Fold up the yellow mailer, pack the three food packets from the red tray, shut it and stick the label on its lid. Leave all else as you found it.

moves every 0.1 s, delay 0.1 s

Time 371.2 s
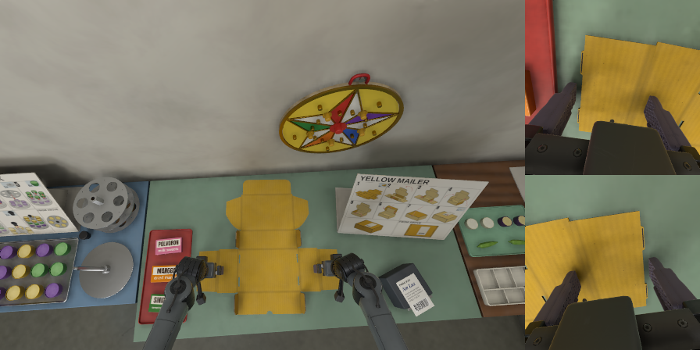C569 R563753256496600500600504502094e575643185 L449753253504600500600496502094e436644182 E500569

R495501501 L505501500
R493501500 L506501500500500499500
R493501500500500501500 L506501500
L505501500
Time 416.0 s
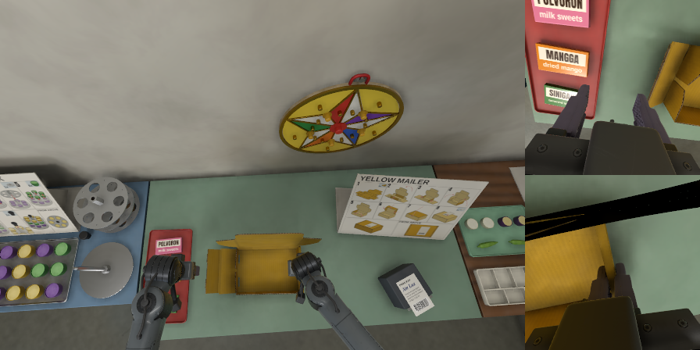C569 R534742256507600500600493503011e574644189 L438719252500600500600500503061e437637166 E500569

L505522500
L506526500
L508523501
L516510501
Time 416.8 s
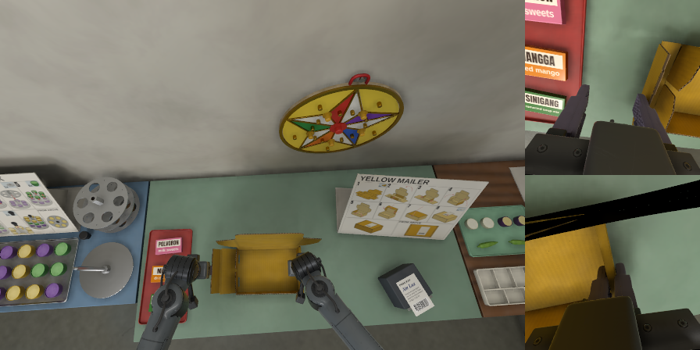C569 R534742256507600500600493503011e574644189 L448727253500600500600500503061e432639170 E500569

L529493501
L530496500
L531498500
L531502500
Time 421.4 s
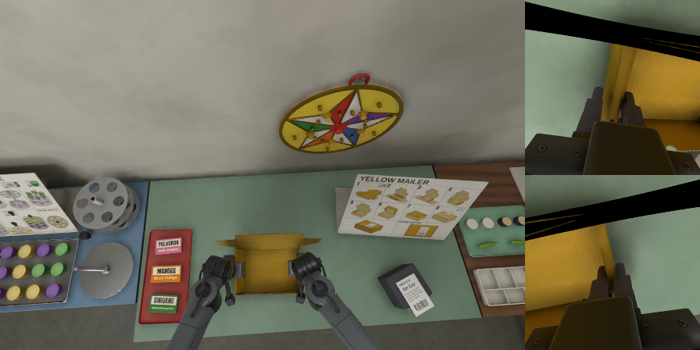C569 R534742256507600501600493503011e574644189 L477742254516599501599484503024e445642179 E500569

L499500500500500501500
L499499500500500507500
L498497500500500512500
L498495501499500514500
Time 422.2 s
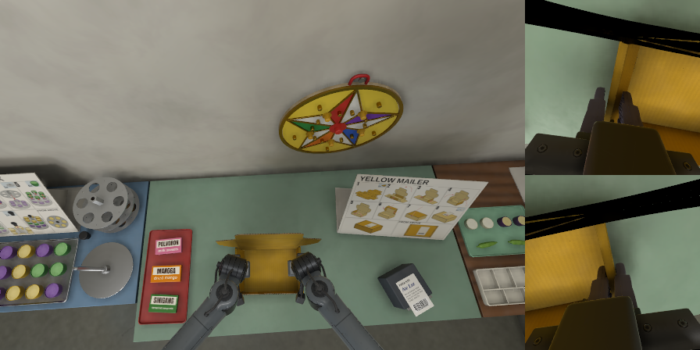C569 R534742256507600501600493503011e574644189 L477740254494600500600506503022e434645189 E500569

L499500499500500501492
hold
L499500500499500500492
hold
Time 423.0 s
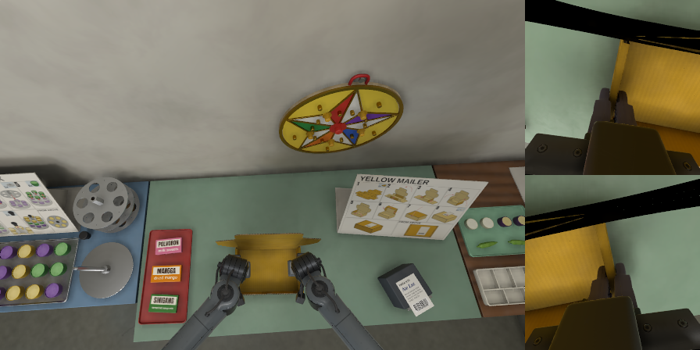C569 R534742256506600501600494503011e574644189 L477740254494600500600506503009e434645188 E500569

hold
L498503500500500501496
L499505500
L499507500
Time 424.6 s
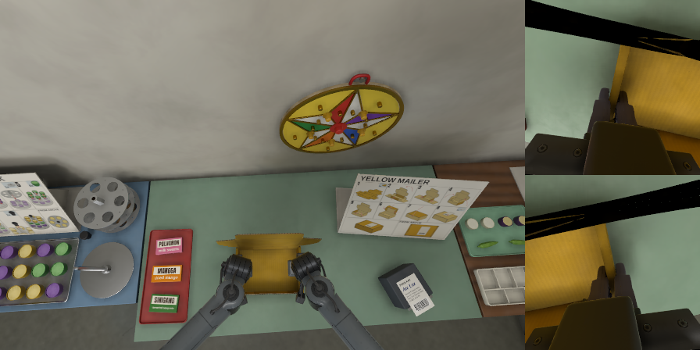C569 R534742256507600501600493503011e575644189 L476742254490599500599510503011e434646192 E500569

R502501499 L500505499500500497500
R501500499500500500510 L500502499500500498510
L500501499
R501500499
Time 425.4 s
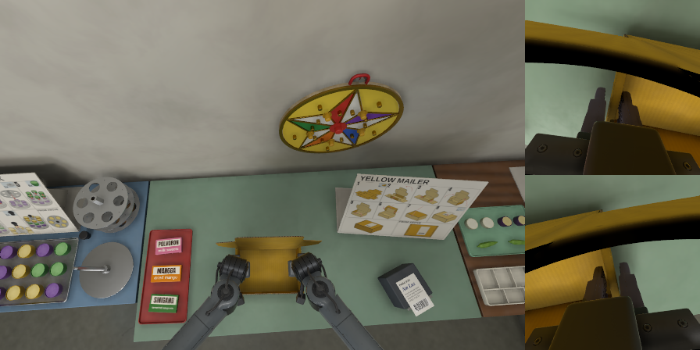C569 R534742255507600501600493503021e575644188 L476742254493600500600507503021e435645189 E500569

R500492500499500501500 L501492500500500498500
R499485500499500504500 L500484500500500496500
R499481500500500505500 L500481500500500496500
R500482500500500504500 L500482499500500496500
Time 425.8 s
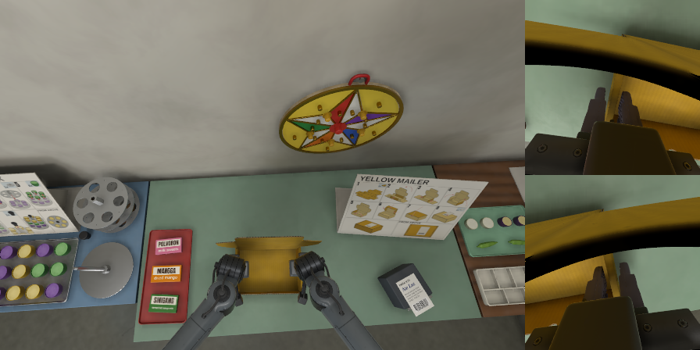C569 R534736255502600500600498503021e574643184 L476736254498600500600502503021e433644185 E500569

R500489500 L500489500
R499497500500500501500
hold
R501501500500500500479 L500501501500500500479
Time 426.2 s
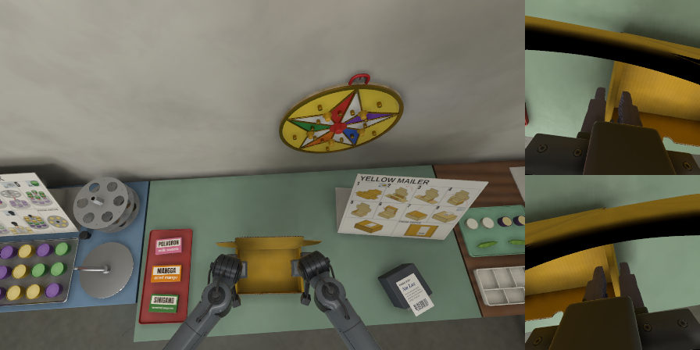C569 R534733255500600500600500503021e573643182 L476733254500600500600500503021e433644183 E500569

hold
R500500500 L500500500
hold
hold
hold
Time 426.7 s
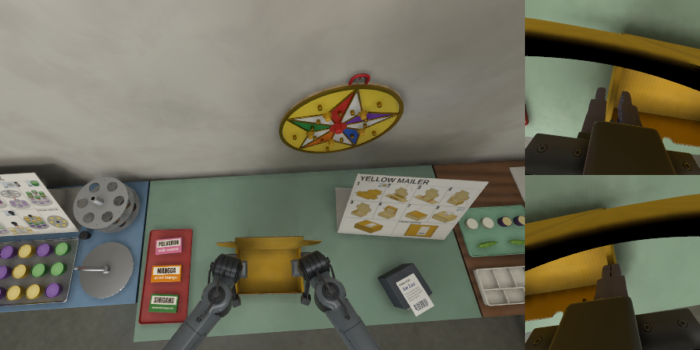C569 R534733255500600500600500503000e573643182 L476733254500600500600500503005e433644183 E500569

hold
hold
R500501500 L500501500
R500504500 L500504500
R500506500 L501506500
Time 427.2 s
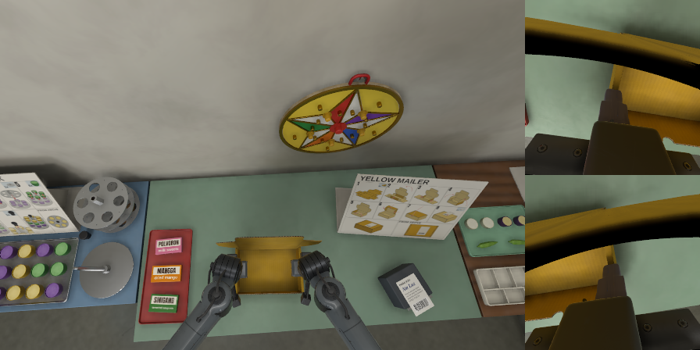C569 R534733255500600500600500503000e573643182 L476733254500600500600500503000e433644183 E500569

R500507500 L500507500
R500508500 L500507500
R501509500 L500510500
R501512500 L499513500500500500500
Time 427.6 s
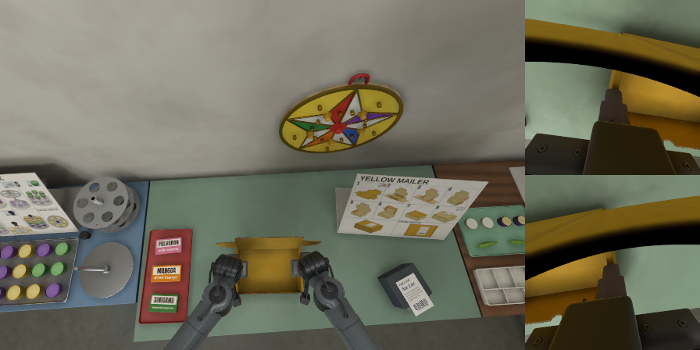C569 R534735255500600500600500503000e572643182 L477735254500600500600500503000e434644183 E500569

L499513500
hold
hold
hold
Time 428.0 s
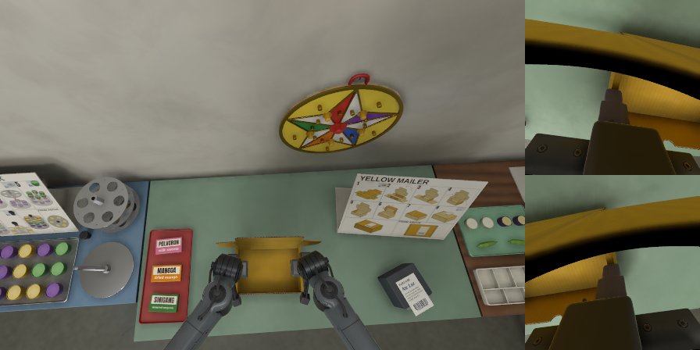C569 R534736255500600500600500503000e572643183 L477736254500600500600500503000e435644183 E500569

hold
R501500500500500500518 L498499500500499500522
R502488500500498500529 L496486499500497500540
R504479499500491500500 L486480496500487500540
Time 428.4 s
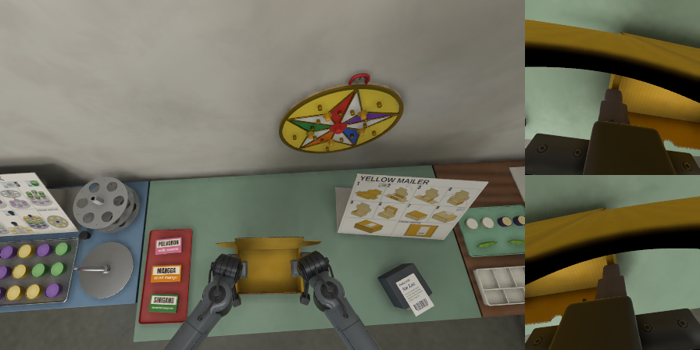C569 R534734255500600500600500503000e573643182 L476734254500600500600500504000e433644182 E500569

R507476497500483500532 L476483493500477500540
R509481495500478500500 L469492492500472500540
R510486495500475500515 L466498493500470501540
R511489496500474500500 L464500496500469501534
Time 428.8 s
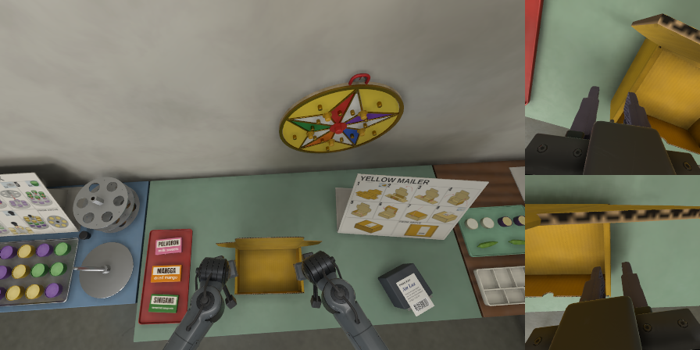C569 R537725254500600500595500530034e579640178 L465728251501600500592500538050e436640172 E500569

R511491496500474500500 L461500502501469500522
R511492497500474500500 L458500511501470500500
R511491496500474500500 L455500520500471501500
R510491497500474500500 L453500526500472501500
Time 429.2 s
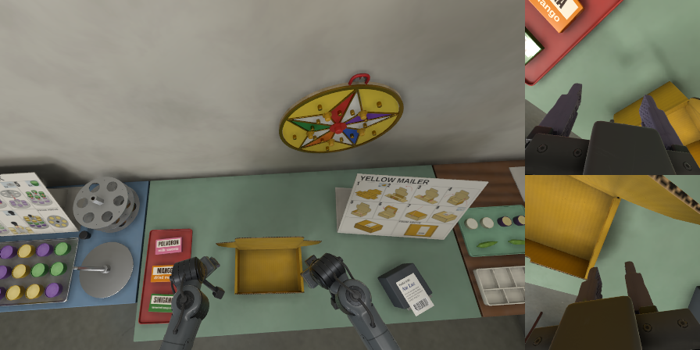C569 R542721252500600500576500565034e582639176 L447728253501600500565499576080e449639172 E500569

R511492496500474500504 L454500526500473500500
R511491496500475500500 L455501526500473500500e504511533
R511491496500475500505 L454501527500473501500
R509491496500474500500 L452500527500473501500
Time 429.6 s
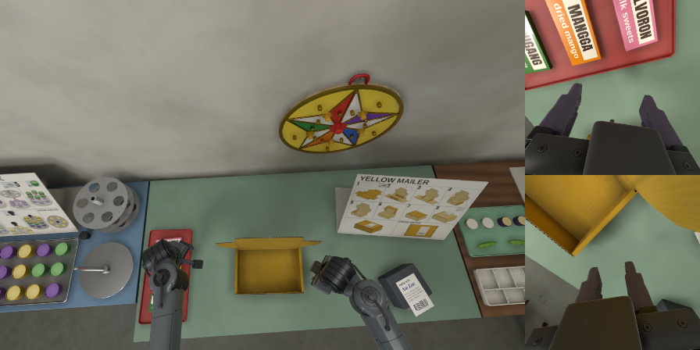C569 R547716250500600500545500590034e583637173 L427728265501600500528500596080e453644187 E500569

R510492496500474500506 L456503526500474500500
R512492496500474500500 L466517521500479500500
R510492496499476500500 L476528514500486501500
R506495497499485499500 L489521506500493501500
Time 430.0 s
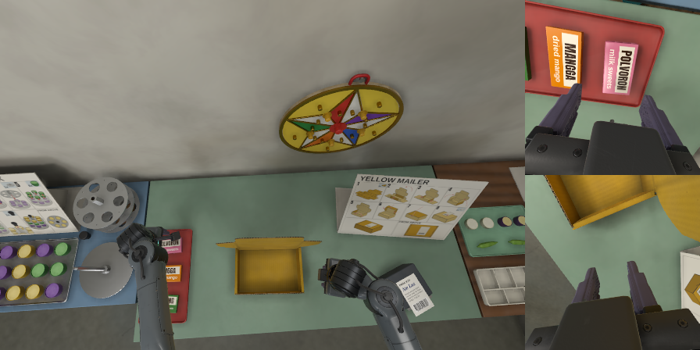C569 R552712249500600501506499600040e581637171 L409733275501600500493500600080e452646205 E500569

L496508501
hold
hold
L502515500500500500500
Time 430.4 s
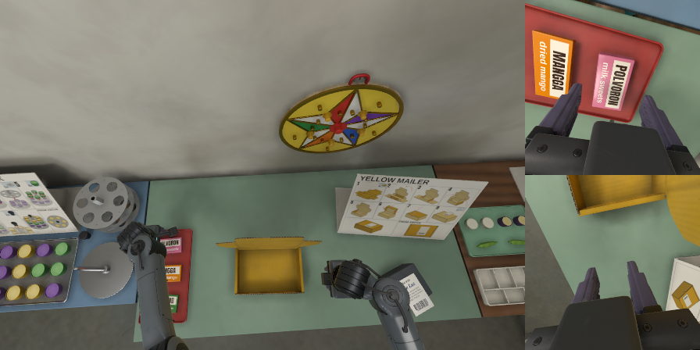C569 R553712248500600500497500600040e581637171 L408737275500600500489500599080e452646206 E500569

L503529500
L503528500
L501521500
R500500500 L500517500
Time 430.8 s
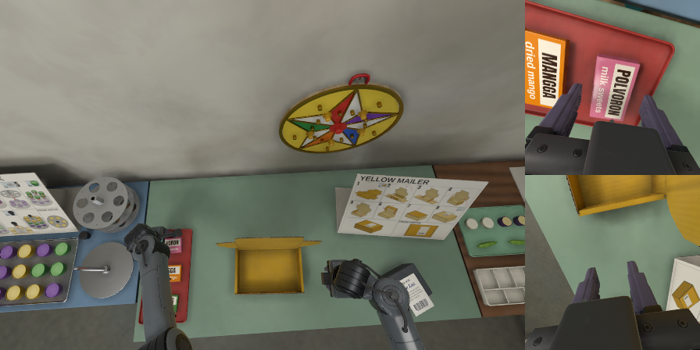C569 R553712248500600500498500600040e581637171 L409747275500600500489500599080e451646212 E500569

L500516500500500500493
L500510500
hold
hold
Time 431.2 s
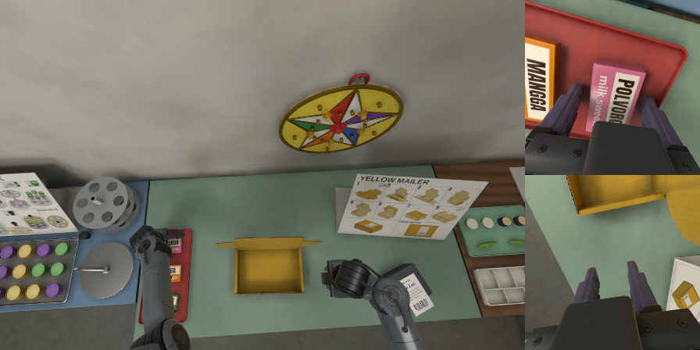C569 R553711248500600500498500600040e580637171 L409753276500600500489500599076e449646214 E500569

L501500499500500500493
hold
L500500500500500500493
hold
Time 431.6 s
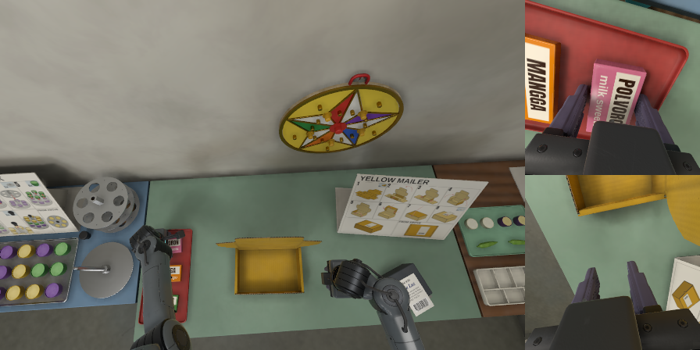C569 R553712248500600500498500600040e580637171 L409753275500600500489500599065e450646214 E500569

L500500500500500500493
L500500500
L500500500500500500493
hold
L500498500
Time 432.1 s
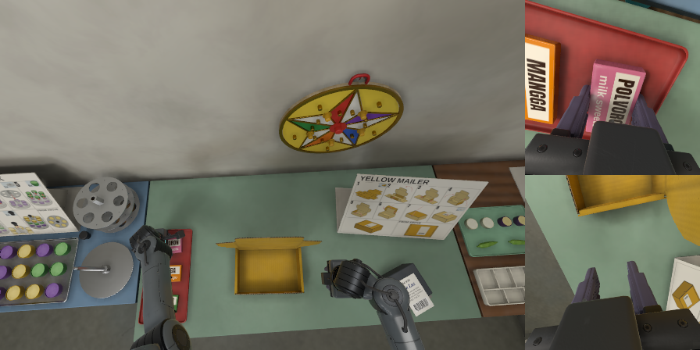C569 R553712248500600500498500600040e580637171 L409753275500600500489500599055e450646214 E500569

L500486500
L500472500
L500460500
L502454498500502500500
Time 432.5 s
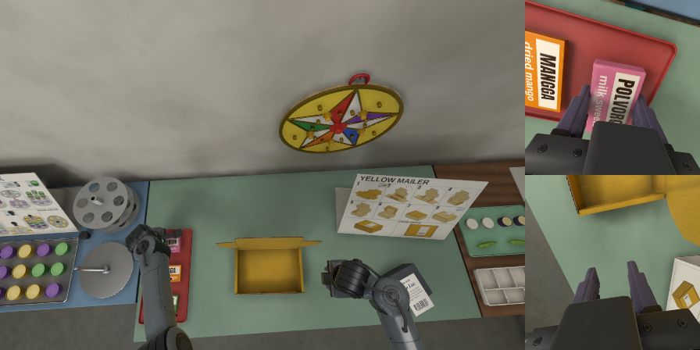C569 R553712248500600500498500600040e580637171 L409741275500600500489500599055e452646208 E500569

L514459492500509500500
L528470484499517500500
L539484477499523500500
L543495474500526500500
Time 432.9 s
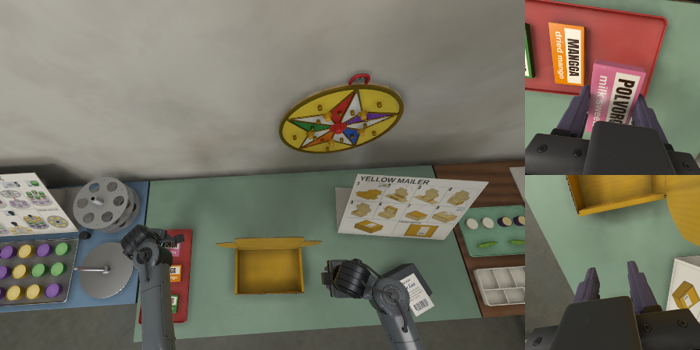C569 R553712248500600500498500600040e580637171 L419727269499600500512500599055e453645192 E500569

L546500473500528499500e497490458
L546500473500528499500e490489461
L545500473500528500500e485489466
L546500474500528500500e481491472
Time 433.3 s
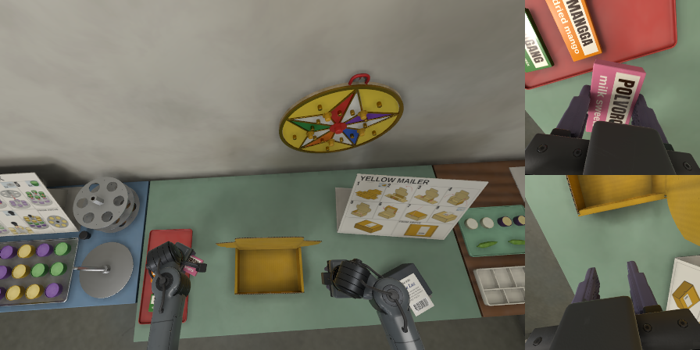C569 R553712248500600500498500600040e580637171 L440727257499600500552500585055e449640174 E500569

L548500477500527499500e475494481
L548499482500525499500e472498492
L550500491500522500500e475504508
L553500499499520500500e482509522
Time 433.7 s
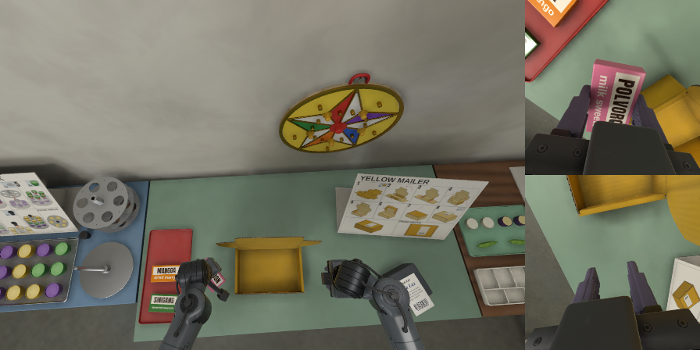C569 R553711248500600500498500600040e580637171 L461727250500600501580500559055e437639171 E500569

L553500505499518499500e489511529
L551500507500517499500e498511532
L551500507500516500500
L553499507500516500500
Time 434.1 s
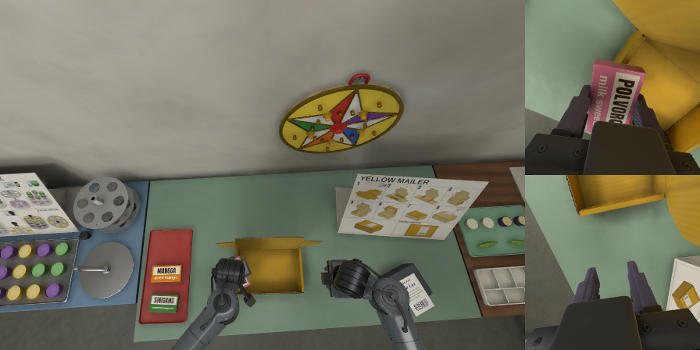C569 R553712248500600500498500600040e581637171 L482728252500600500592500539055e434643181 E500569

L553499507500516500500
L552499507500517499500
L552499507499517499500
L549499506499515500500
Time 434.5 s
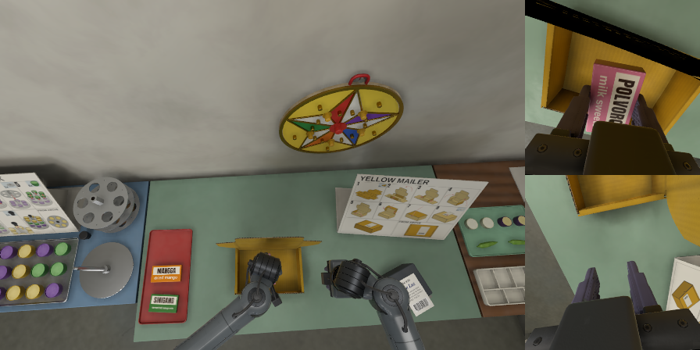C569 R553712248501600500498500600040e581637171 L508727255500600500599500511055e444647199 E500569

L531499504500509500500
hold
L498500500
L499500500500500499500
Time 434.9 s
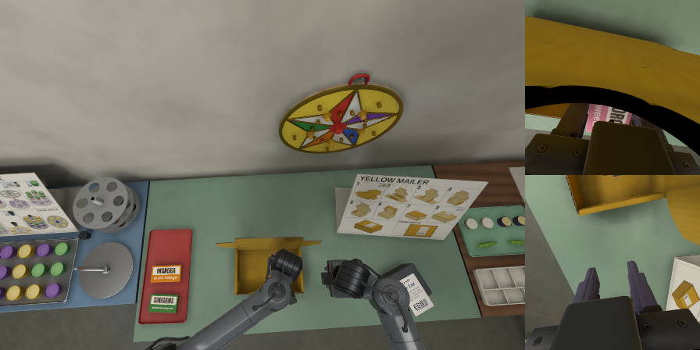C569 R553712248500600500498500600040e581637171 L515727256500600500600500503055e449647203 E500569

hold
L500500500
hold
Le495501503
Le491502506
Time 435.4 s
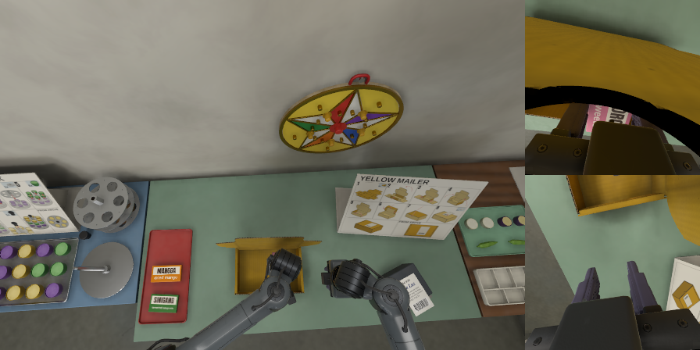C569 R553712248500600500498500600040e581637171 L516727256500600500600500503055e449647203 E500569

Le491501506
L500501500e492501506
L500515500e499500506
L500533501e510499506
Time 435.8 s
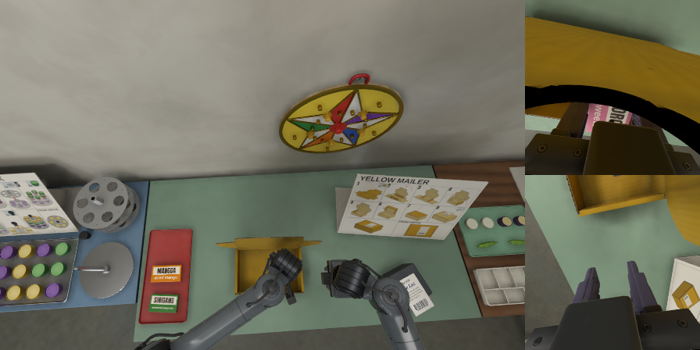C569 R553712248500600500498500600040e581637171 L516728256500600500600500503055e446647206 E500569

L501541501
L501541501
L500531501
L500517501
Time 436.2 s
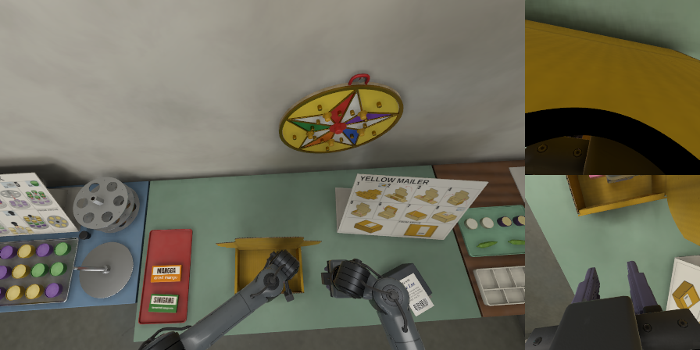C569 R553712248500600500498500600040e581637171 L516746257500600500600500503055e453646210 E500569

L500510500
L500508500
L500508500
L500508500500500500512
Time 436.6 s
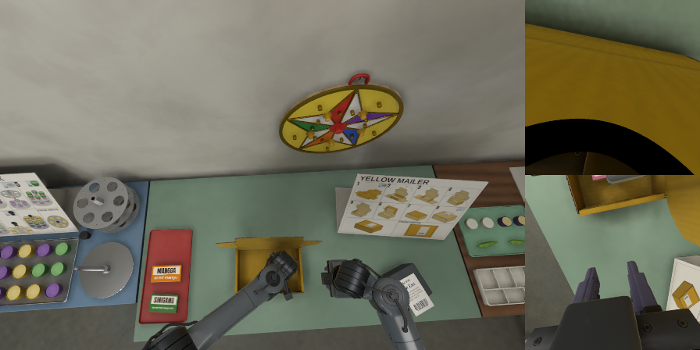C569 R553712248500600500498500600040e581637171 L516751257500600500600500503055e456646212 E500569

L500505500
hold
L500500500
hold
